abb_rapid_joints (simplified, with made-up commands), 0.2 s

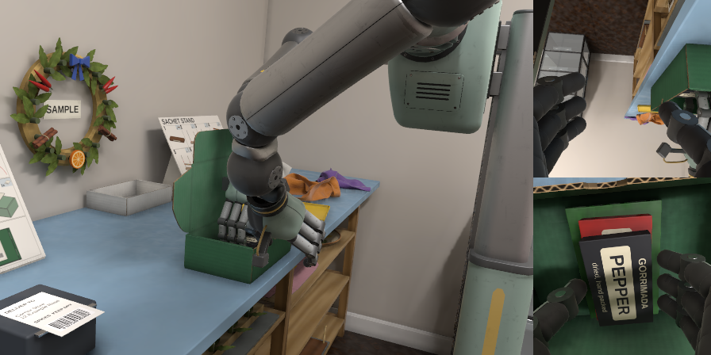R joints 88 -11 -119 85 -61 1 95, 417 108 55, 0 0 -100, -1 100 0, 63, tips 0 -42 145, 23 39 147, 0 39 147, -23 40 146. L joints 87 104 -126 125 -44 25 -75, 239 294 125, 0 -74 -67, 100 0 0, 65, tips 0 43 145, 23 -40 147, 0 -40 147, -23 -41 147. Torso joints 831. Base. Camera -25 1058 391, 38 -91 -18, -91 -40 8
T_ROB_R: MoveAbsJ [88.4,-10.8,-119.1,84.6,-60.9,0.8,95.4], v10, fine, tool0;
T_ROB_R: g_MoveTo 63.3;
T_ROB_R: Set_thumb [0.0,-41.6,145.1];
T_ROB_R: Set_index [23.0,38.8,146.5];
T_ROB_R: Set_middle [0.0,39.4,146.8];
T_ROB_R: Set_ring [-23.0,40.2,146.2];
T_ROB_L: MoveAbsJ [87.5,104.4,-126.3,125.5,-44.5,25.5,-74.7], v10, fine, tool0;
T_ROB_L: g_MoveTo 65.5;
T_ROB_L: Set_thumb [0.0,42.8,145.2];
T_ROB_L: Set_index [23.0,-40.5,146.5];
T_ROB_L: Set_middle [0.0,-40.4,146.5];
T_ROB_L: Set_ring [-23.0,-41.0,146.8];
Set_torso [831.2];
Set_base [0.0,0.0,0.0];

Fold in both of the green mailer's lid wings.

T_ROB_R: g_MoveTo 67.6;
T_ROB_R: Set_thumb [0.0,-43.2,145.0];
T_ROB_R: Set_index [23.0,40.8,146.5];
T_ROB_R: Set_middle [0.0,41.5,146.7];
T_ROB_R: Set_ring [-23.0,42.4,146.2];
T_ROB_L: g_MoveTo 65.2;
T_ROB_L: Set_thumb [0.0,42.4,145.2];
T_ROB_L: Set_ring [-23.0,-40.7,146.8];
Set_base [-0.1,0.1,0.0];
